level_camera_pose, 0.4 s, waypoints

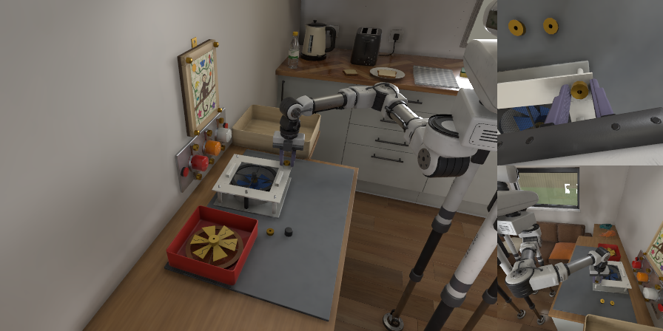R 144 699 1033, 0 100 1, 98 0 -19, 30. Base. Camera 798, 0 57 82, 100 0 0
R536675508500600501598500481030 B500500500

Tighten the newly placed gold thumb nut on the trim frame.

R536675508500600500573500568030
